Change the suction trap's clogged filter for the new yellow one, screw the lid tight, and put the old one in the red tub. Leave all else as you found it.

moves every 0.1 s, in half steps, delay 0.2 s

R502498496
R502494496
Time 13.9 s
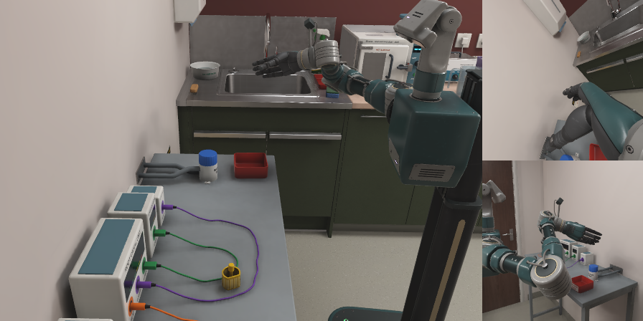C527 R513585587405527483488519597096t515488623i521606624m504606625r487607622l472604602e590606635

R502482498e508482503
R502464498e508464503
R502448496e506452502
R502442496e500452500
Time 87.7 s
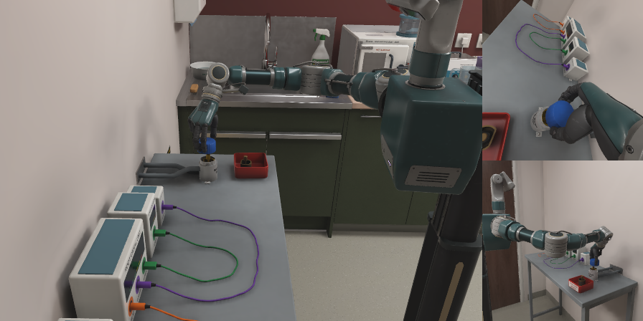C527 R473641554500600499475499403052t516513624i524578626m507580625r490542556l478542551e554595581

R502498498502400500500
R502500498502400500500
R502498496502408500500e427468417
R504498496504422500500e442452434
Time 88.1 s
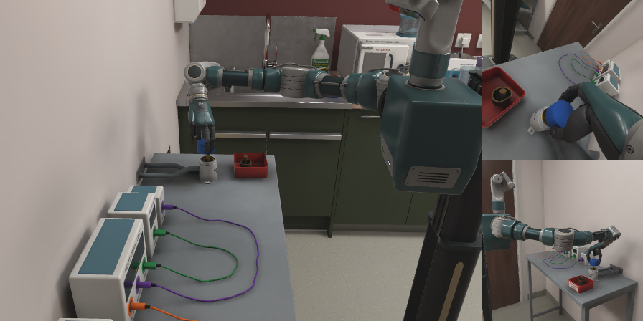C527 R473641554500600498550499413052t516513624i524578626m507580625r490543556l478542551e537592567

R504496498504434500500e461444445
R506498500504442500500
R504498500502446500500
R504500500502452500500
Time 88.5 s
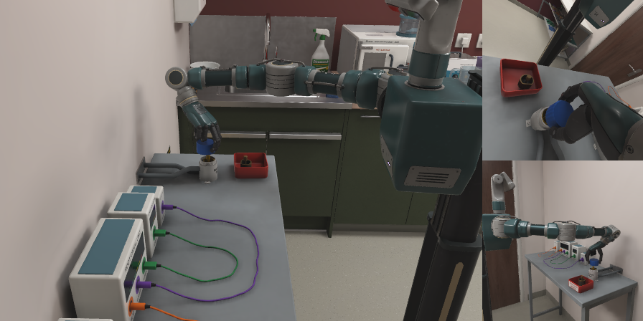C527 R473641554500600499582499443052t516513624i524578626m507580625r490543556l478542551e529583556

R502498498500470500500
R504500496500488500500
R504498498
hold
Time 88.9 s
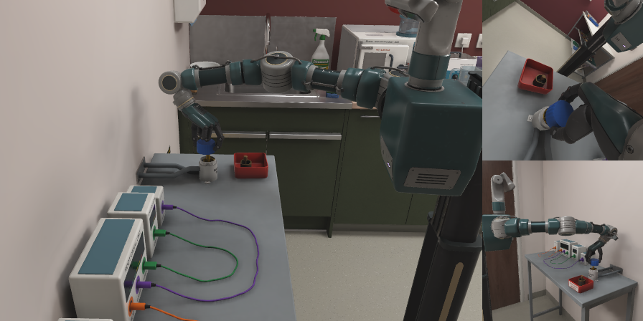C527 R473641554501600499595499468052t516513624i524578626m507580625r490543556l478542551e526579552

hold
hold
hold
R506500494e498498496
Re500496496
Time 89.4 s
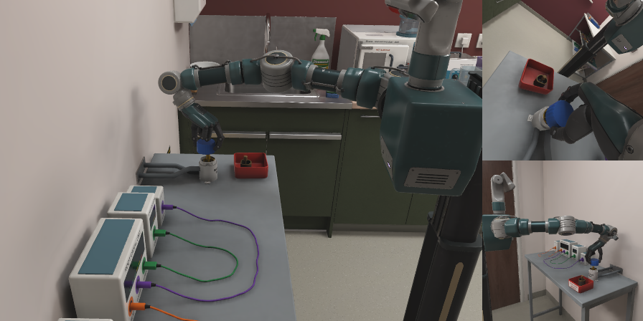C527 R473640554500600499595499468052t516513624i524578626m507580625r490543556l478542551e527579552

hold
hold
R504498496500498500500
hold
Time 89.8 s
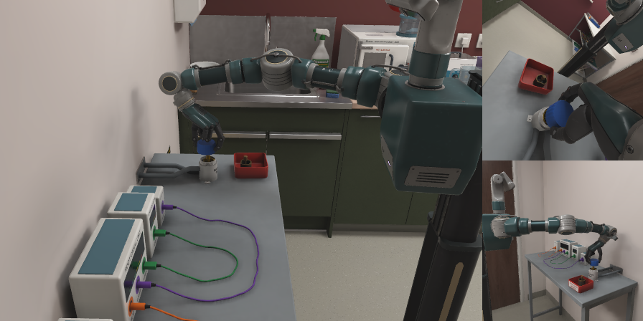C527 R473641554500600499595500468052t516513624i524578626m507580625r490543556l478542551e527578553

R508502499502500502500
R514510499503500508500
R518518499505500512500
R516520495505500516500
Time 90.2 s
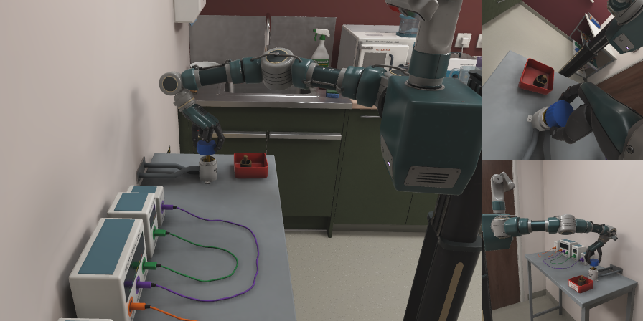C527 R474642554498600501595502468052t516513624i524578626m507580625r490543556l478542551e529577556

R512520493505500516500
R508518495505500514500
R504514496
R502508498
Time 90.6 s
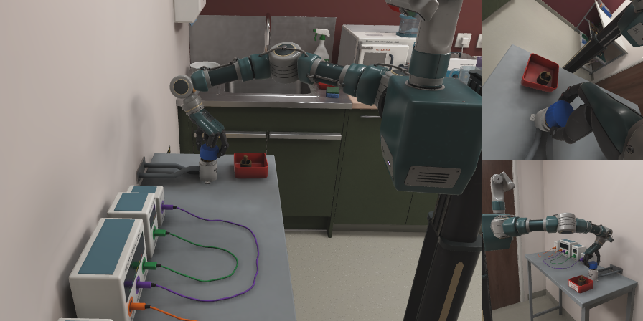C527 R476647554487599505594514469052t516513624i524578626m507580625r490543556l478542551e534575564

R498504498
R496500500500500502500t501523496
R496500500498500500500
R496500500498500496500
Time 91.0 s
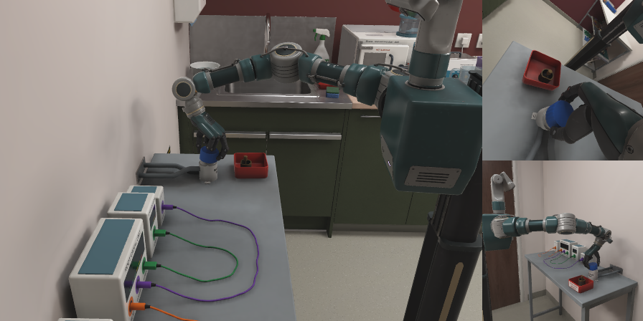C527 R475648554486599505594514469052t516513624i524578626m507580625r490543556l478542551e534576564

R496502500497500490500
R496504500495500484500
R498504498495500484500
R500506498497500486500
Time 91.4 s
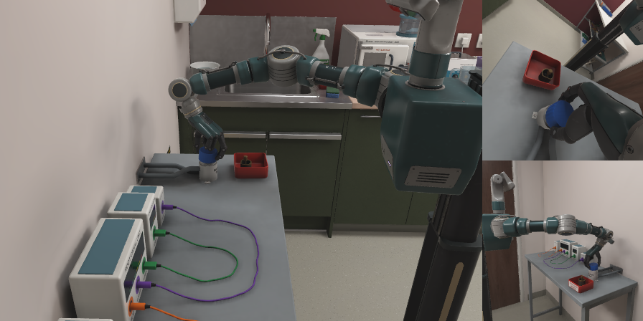C527 R474648555493600502595507468051t516513624i524579626m507580625r490543556l478542551e530579559

R502504498497500492500
R504502496498500496500
hold
hold
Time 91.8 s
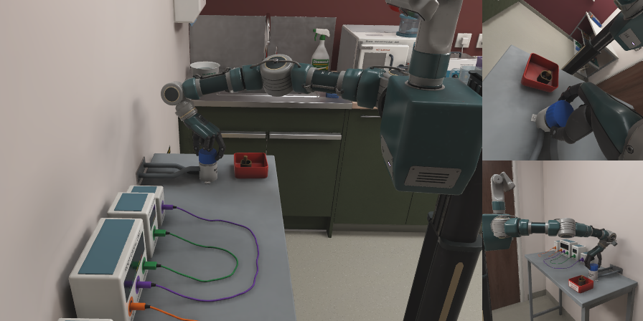C527 R474649555500600499595500468051t516513624i524578625m507580625r490543556l478542551e527583553

R502502496500512500500
R502502496500526500500
R504502494500546500500
R504502494500562500500e516500529
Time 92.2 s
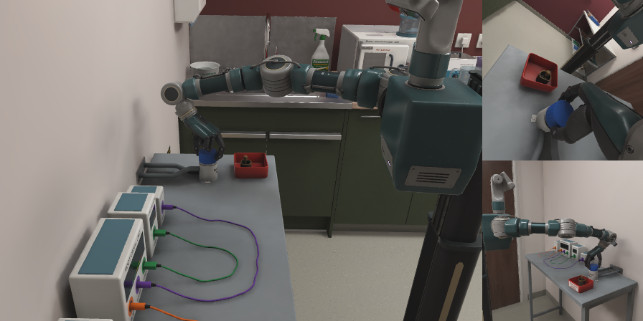C527 R474649555501600500592499461051t516513624i524578625m507580625r490543556l478542551e527583553

R502502494500584500500
R502500494500600500500
R500500494500610502500e572490591
R500500494500612500500
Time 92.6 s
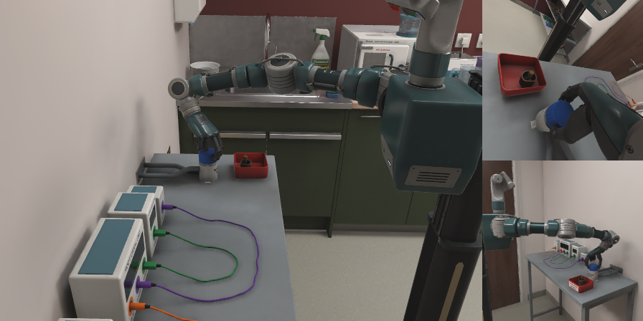C527 R474649554500600500559500419051t516513624i525578625m507580625r490543556l478542551e534583564

R498500494498614500500
R498500494498614502500
R496500496500612502500e590472560
R496500496500610502500
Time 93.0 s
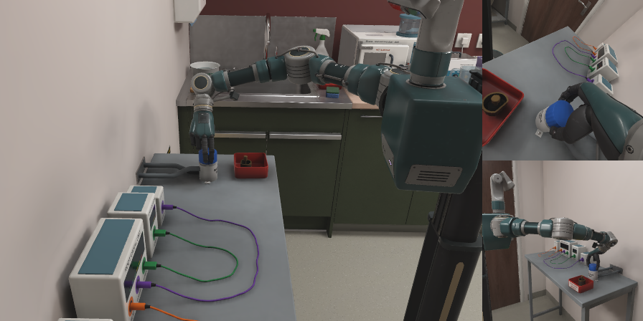C527 R474649554501600500485500401051t517513624i525578625m507580625r490543556l478542551e552580581

R496500496498598502500
R496500498498586502500e539462517
R496502498500576500500t498524496m499491498
R496500498502566500500
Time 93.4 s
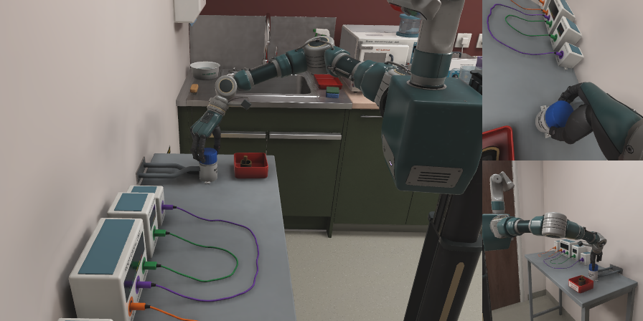C527 R474650553501600500426500433051t517512624i525578625m507579625r490543556l478542551e564572588

R498500498502554502500
R498500500500548502500
R498502500500548502500
R498502500500552500500e494494496
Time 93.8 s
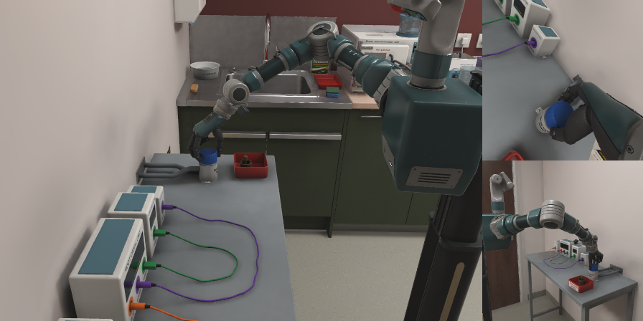C527 R473650553500600500405500467051t516511624i524577625m506578625r490543556l478542551e563561585

R498502500502556500500e503526510
R498502502502560500500e503544514
R498502504502564502500e497548510
R498502504502580500500t502525496i498491498e484558503
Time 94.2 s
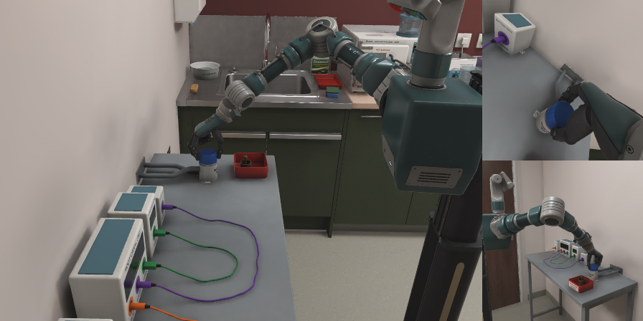C527 R473650553501600499400501504051t514511624i524577625m506578625r490543556l478542551e563563585

R500502506502598500500e465550490
R500502506502610500500
R502502504502612500500
R502502504502612498500e422504443
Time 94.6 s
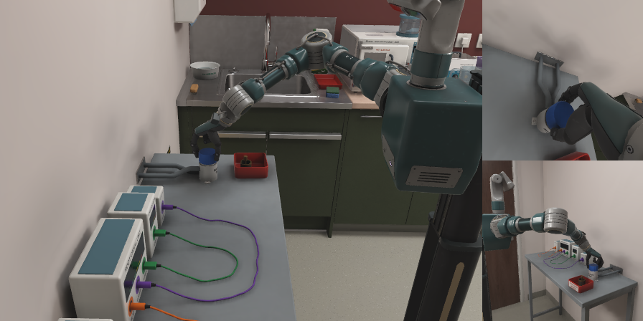C527 R472650553500600499422501562051t515511624i523577625m506578625r490543556l478542551e556571583

R504502504502612498500
R504502504502612498500t503525496i499491499
R506502502502612498500e434516436
R506502502500612498500
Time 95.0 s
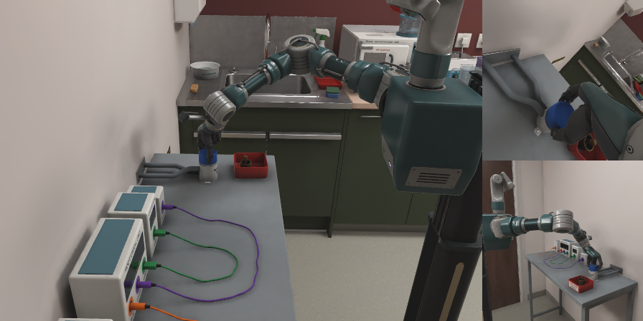C527 R472650554500600499496501600051t514511624i523577625m506579625r490543556l478542551e542573572

R508502501500612498500e448522441
R508502501500612498500e455530445
R508502499500610498500e459522445
R508502497500590498500e473518458
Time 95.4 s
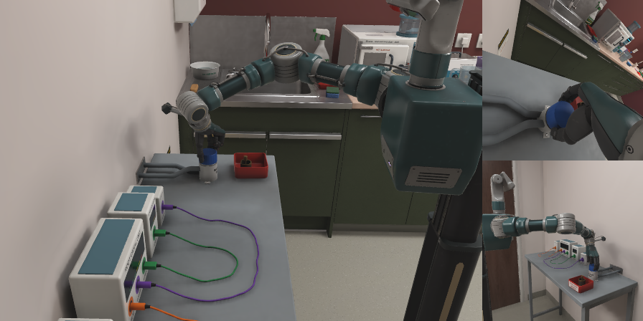C527 R473650555499600500560500580051t514512624i523577625m506579625r490543556l478542551e532577561

R506500496500566498500e478512467
R506502496500536498500
R504502496500516500500
Rt504524497i499489499
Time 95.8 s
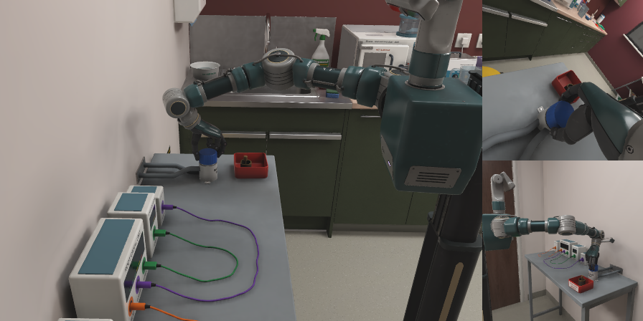C527 R473650555500600500590500543051t515512624i523578625m506579625r490543556l478542551e528579555

hold
hold
R504502498500498500500t501513499i499494499m500494499
R504502498500496500500t499501500i500499500m500499500
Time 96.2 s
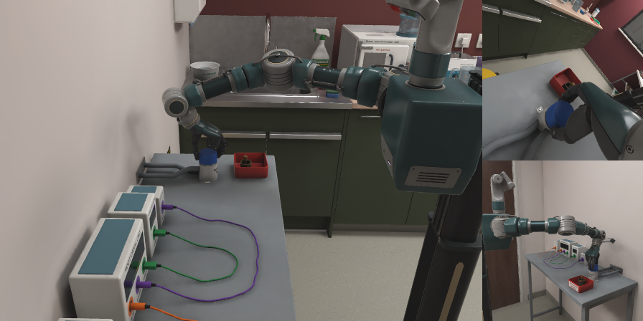C527 R473650555500600500591500541051t516512624i524578625m506579625r490543556l478542551e528579555

Rt499499500i500501500m500501500
R502502498500492498500t499499500i500501500m500502500
R502502496500478498500t499499500i500502500m500502500
R504500496500456500500t500498500i500503500m500503500
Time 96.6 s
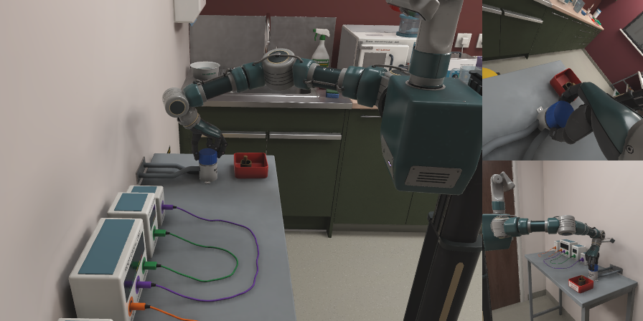C527 R473650555500600500589500545056t516510625i524580625m506581625r490543556l478542551e528579555

R504496496500426500500t499495500i500507500m500505500r500498502l500499501
R504496498500402500500t500497500r500498506l501498505e526462534
R502496498500390500500t500499500i500503500m500502500r500500505l501497505
R502498498502388500500r500500503l500499504
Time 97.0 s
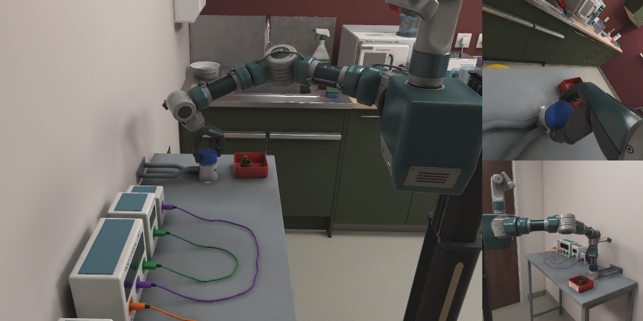C527 R473650555500600500561500579065t515506625i524586625m506586625r490541558l478541553e531574560

R502498498502388500500r500500502l500500503e551468553
R502498496500386500500r500500502
R500498496500386500500r500500502e570500569
R500498496500388502500r500500502l501500501
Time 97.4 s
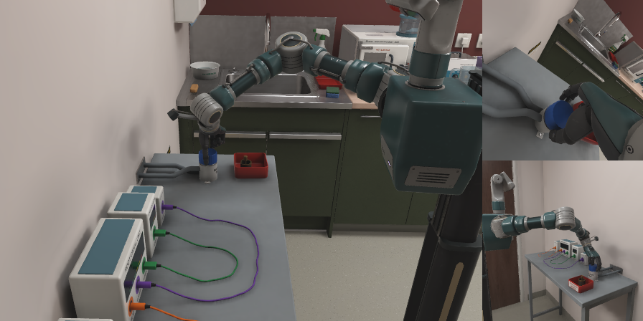C527 R473650554501600500476500597065t515507625i524586625m506586625r490541563l478540558e541567570

R502500498500388502500r500500502
R502498496500388502500l500500501e586522562
R502498498500390500500r500500501l500499501
R500498498500396500500r500499501
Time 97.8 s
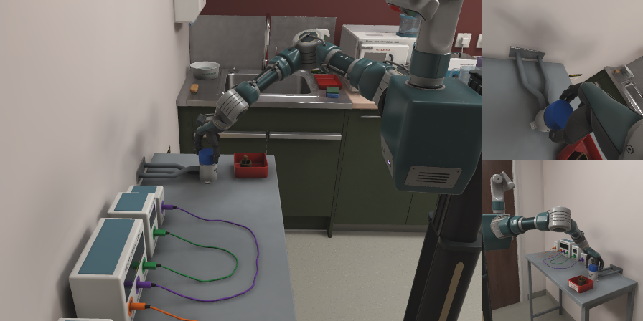C527 R474650554500600500420500560065t515507625i524586625m506586625r490541565l479540559e557570584

R498498500500408502500
R498498500498424502500
R500498500498434500500
R500498500500436500500
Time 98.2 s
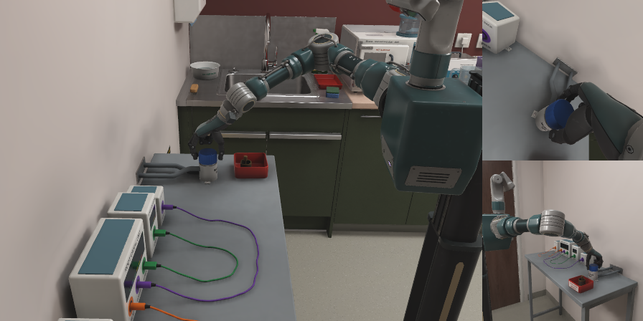C527 R473650554501600500400501493065t515507625i524586625m506586625r490540566l478539559e567572589

R500498500500436502500e504524504
R500498498500436502500
R504498498500436500500
R502498496500430500500
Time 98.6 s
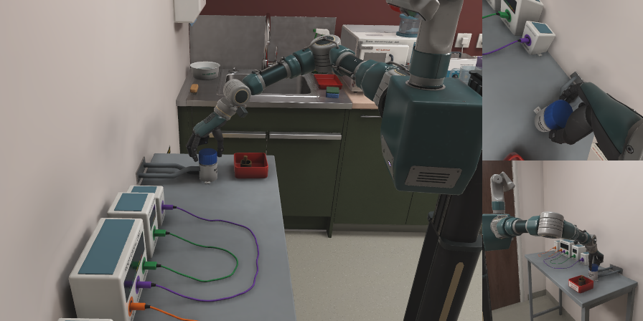C527 R473650554500600500413500451065t515507625i524586625m506586625r490540566l478539559e568576590

R502498496500420502500
R502498496500410502500
R502498496500400502500
R502498496500392500500e409522444
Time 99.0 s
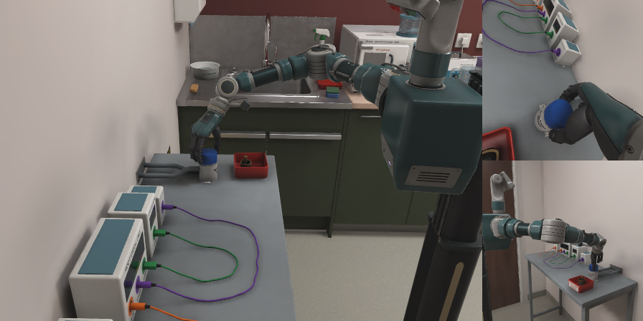C527 R473650554500600500445500417065t515507625i524586625m506586625r490540566l478539559e562582587

R502500496500386500500
R500498496502384502500
R502500496502384502500e396510401
R504498498504386500500
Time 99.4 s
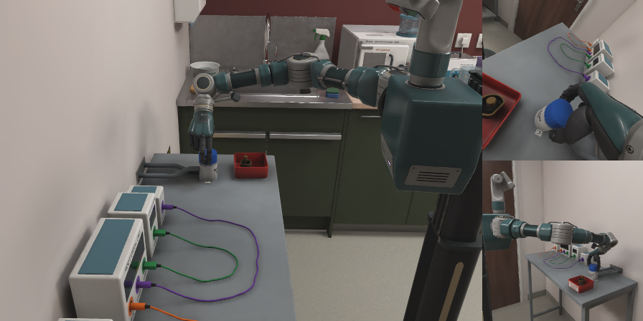C527 R473650554500600499518499402064t515507625i524586625m506586625r490540566l478539559e544586575

R504496498504386500500
R504498498504392500500
R504498498504412500500
R504498500504438500500
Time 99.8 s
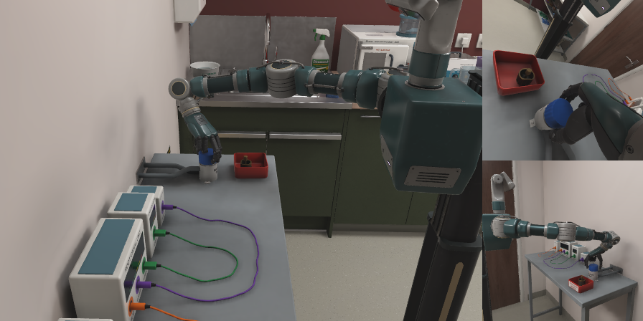C527 R473650553500600498582499443064t515507625i524586625m506586625r490540566l478539559e529587557

R504496500504468500500
R504498500
hold
hold
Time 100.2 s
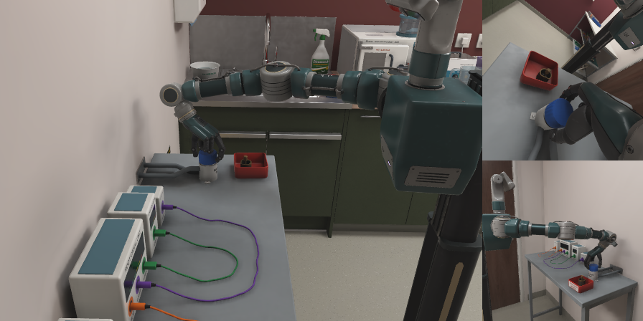C527 R473650554500600499595500468064t515507625i524586625m506586625r490540566l478539559e527587553

hold
Rt500504500i500495500m500495500
R504498496500502500500
Rt500504500i500495500m500495500
R504498498500504500500t500504500i500501500m500501500
R502498498t499504500m500501500
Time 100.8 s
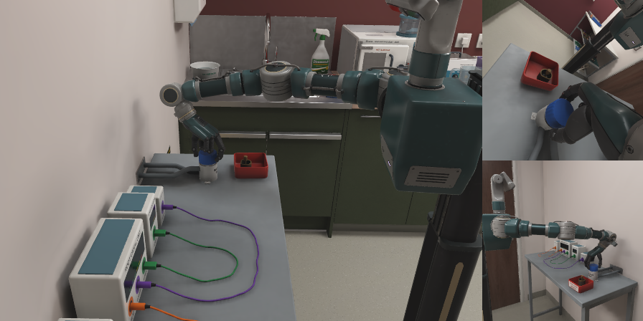C527 R473650554500600500595500467058t515510625i524583626m506583625r490540566l478539559e527587553

R502498498500506500500t499504500e495496490
R504498496500520500500t500504500
R504498496502540500500i500498500m500498500
R504498498500570500500t501513498i499493500m500493499r500501498l501501498
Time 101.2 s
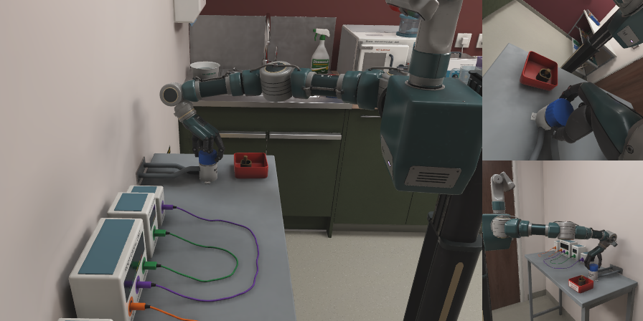C527 R473650554500600500593499464056t515513625i524585626m506584625r490540566l478539559e527586553

R504498500500596500500t502523496i499488499m500488498r500500497
R504498500498610500500t503525495i499487499m500488498r500500497l501500497e567500586
R504498498500614500500t503526494i499485498m500486497r500500497l501500498
R504498498500616500500i498485498r500500497l500500498
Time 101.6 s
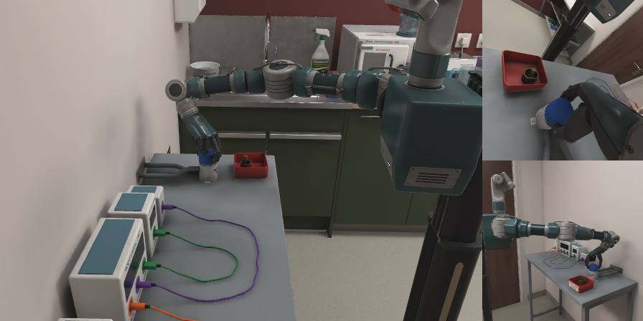C527 R473650554500600500563500422052t514516624i524583626m506582625r490540564l479540558e535587565

R504496496500616502500r500500497l500500498e597490588
R504496496498614502500r500500497l500500498
R502498496498612502500
R502498496498604502500t504527494r500501497l500501498
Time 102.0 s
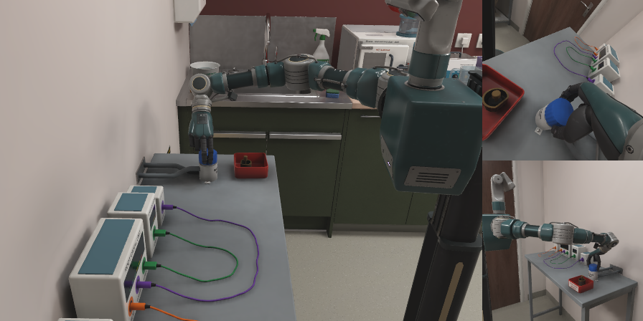C527 R473650554501600501488501401051t514515624i524582625m506581625r490540560l479540555e554584582

R502496496500594502500
R500498496500584500500
R500498496500574500500r500501499l500501498
R500498496500566500500e508452501
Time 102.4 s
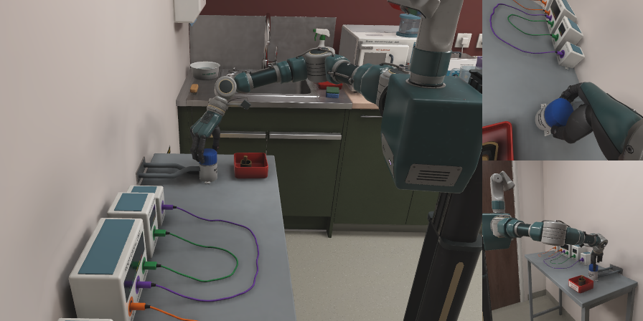C527 R474650554500600501422501437051t515515624i524582625m506581625r490541557l478541552e567581590

R502498496500564500500e506462500
R502498496500566500500i498487499m500489498r500501499e502492500
R500498496498570500500
R500498496500572500500
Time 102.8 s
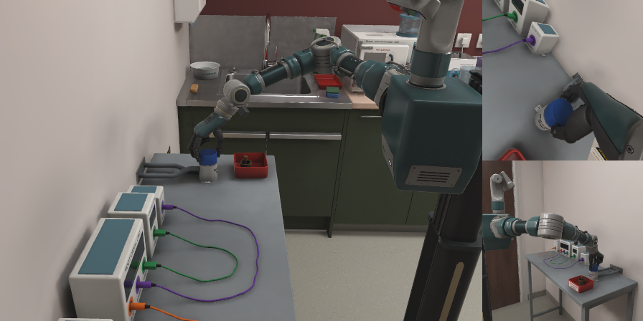C527 R474650554501600500404501472051t515515624i524582625m506580625r490542557l478541551e569575590

R498498496502580500500
R498498498502592500500
R498498498500602500500
R498500498500610500500
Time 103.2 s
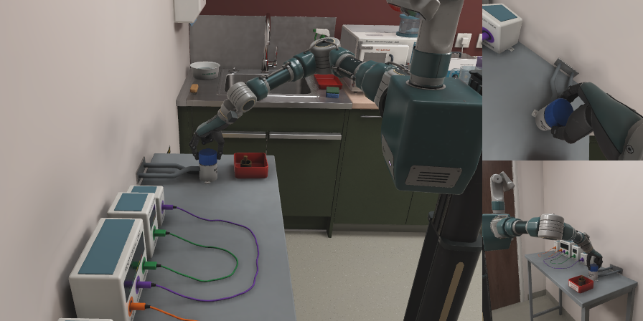C527 R474650554501600500403501523051t514515624i524582625m506581625r490542556l478541551e565576588

R498498498502614500500e413502446
R498498498502616498500
R498498500502616498500
R498498500500618498500t507528494r499501500e424516433
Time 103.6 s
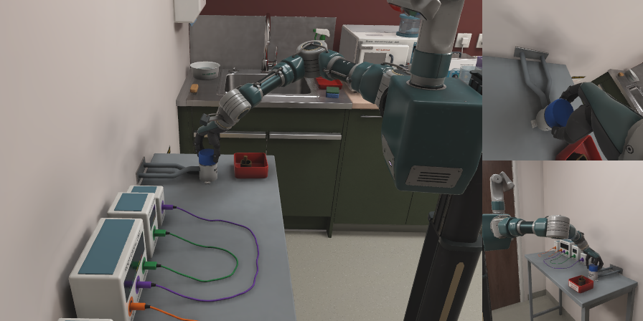C527 R474650554499600499444500583051t513514624i524581625m506580625r490542556l478541551e550577579

R500498500500618498500
R500498500500616498500
R500500500500616496500e444512434
R502500498498616496500
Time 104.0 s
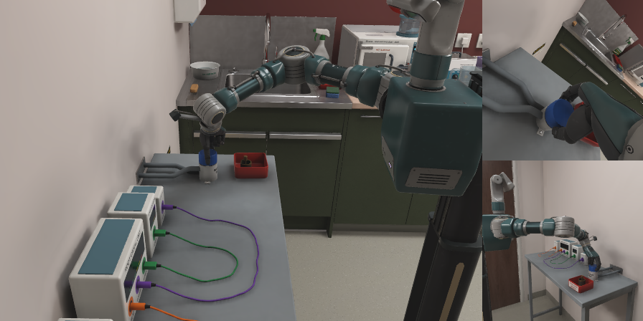C527 R474650554499600500521500598051t513514624i524581625m506581625r490543556l478541551e537581567

R500498498500606498500
R502498500500584498500
R502498500500556500500
R502498500498528500500
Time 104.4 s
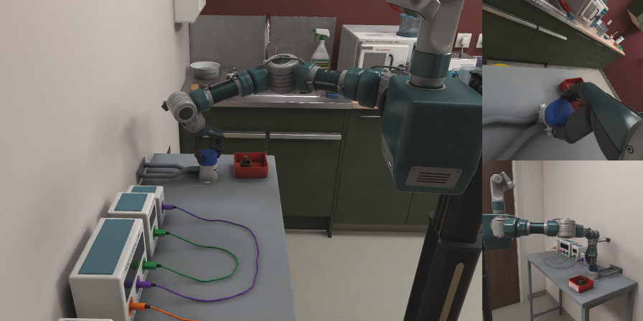C527 R473651553500600501585500553051t513515624i524582626m506581625r490543556l478541551e529585557

Rt508527494m500488497
Re487458481
hold
Rt505524496i499488499m501490498
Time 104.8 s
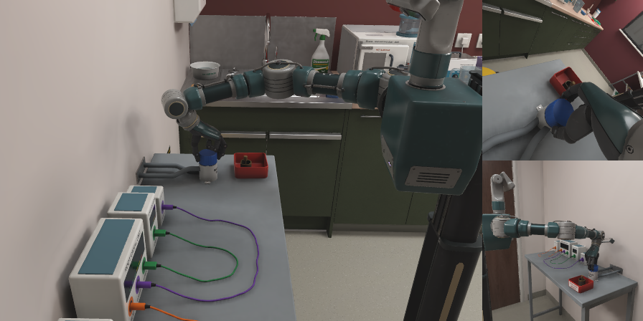C527 R473651553500600500591500542051t514515624i523582626m505581625r490543556l478541551e529586556

Rt502510499i500495500m500496499
Rt499500500i500501500m500501500e498494496
R502498500500498500500t500499500m500501500
R502498500500494500500t500498500i500502500m500501500
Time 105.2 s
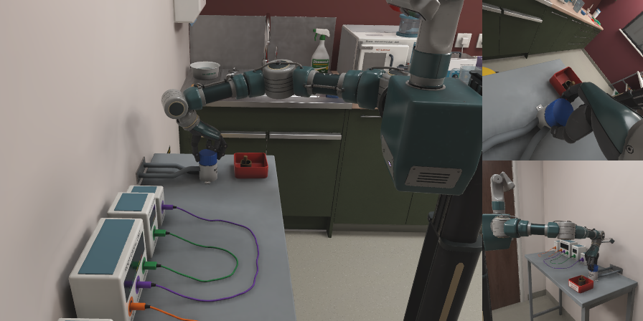C527 R473651554500600500591500542053t514514624i523583626m505582625r490543556l478541551e529586556

R504498498500480498500t501498500i500502500m500502500
R504498498500462498500t501495500i500504500m501504500
R504498496500434498500t501494500i500504500m501505500r500500503l500499501e513480521
R504498496500408500500t500496500i500501500m501502500r500498506l501498505
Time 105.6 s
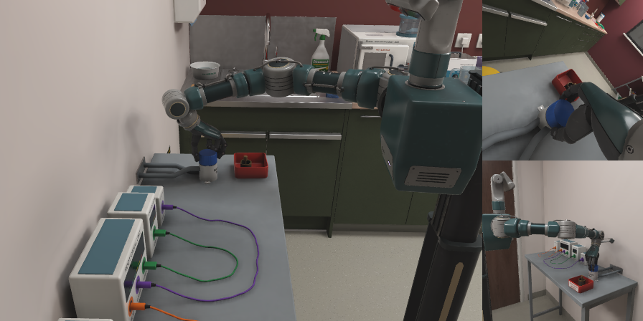C527 R473650554500600500584500554059t515511624i523586626m505585625r490543556l478541551e529584557

R504498498500392500500t500498500i500499500r501496505l500499504
R504498498500386500500m501499500r500498505l501499506e543468553
R504500498500386500500r500499504
R502498496500386500500r500501503l501499504
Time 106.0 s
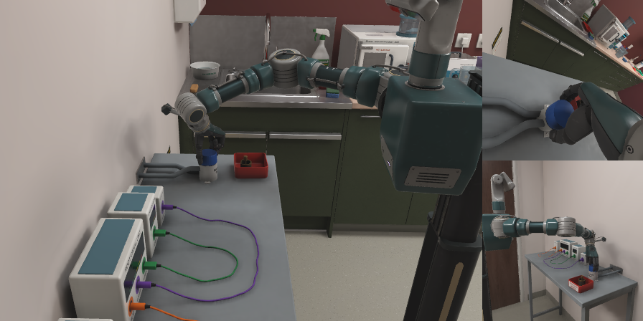C527 R473651554500600500530500596065t515507624i523587626m506587625r490540562l478540556e536578566

R502500498500388500500r500500502l500500502e564486560
R502498498500388502500l500500501
R502498498500388502500e582492561
R502498498500386502500
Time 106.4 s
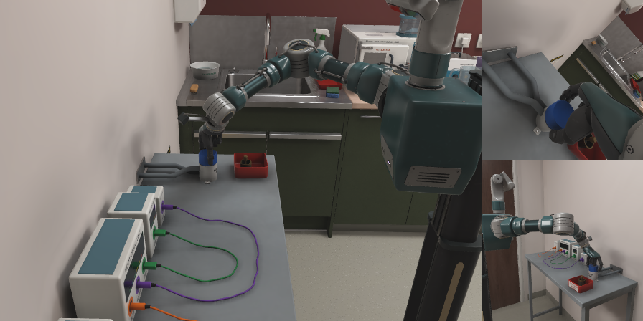C527 R473651554500600500453500588065t515507624i523587626m506587625r490540566l479539559e549574578

R502498498500390500500e575500545
R502498500500394500500
R500498500500406502500
R500498500500422502500e531498514
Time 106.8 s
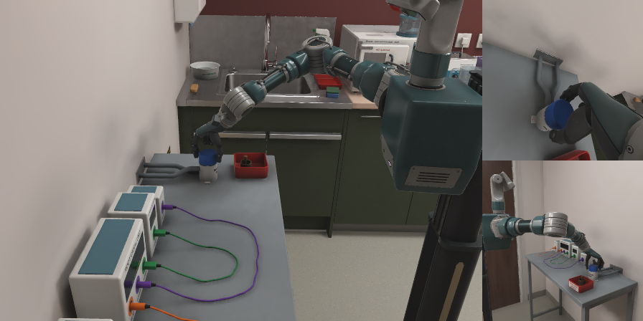C527 R474651554501600500405501530065t515507624i523587626m506587625r490540566l479539559e564574588

R500498500500432500500
R500496500500436500500
R500498500498436502500
R502498498500436502500e498530502
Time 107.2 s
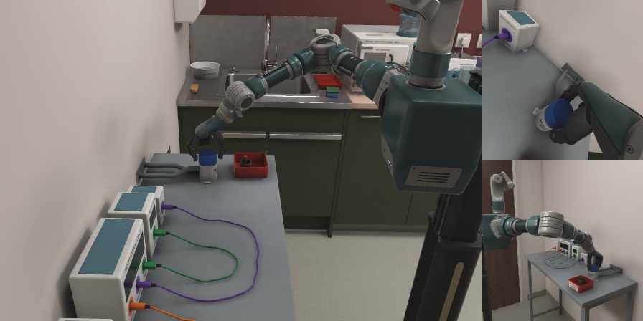C527 R473651554501600501402501479065t515507624i523587626m506587625r490540566l479539559e568574590

R502498498500436502500
R502500498500432500500
R502498496500422500500
R502498494500412500500
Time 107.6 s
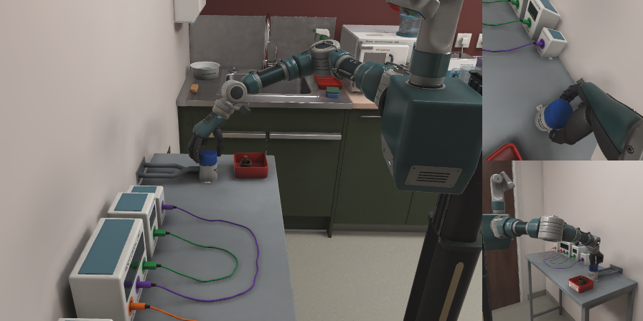C527 R473651554500600500425500434065t515507624i523587626m506587625r490540566l479539559e567579590

R502498494500402502500
R500498496500392502500e411522446
R500498496500386502500
R500498496502384500500
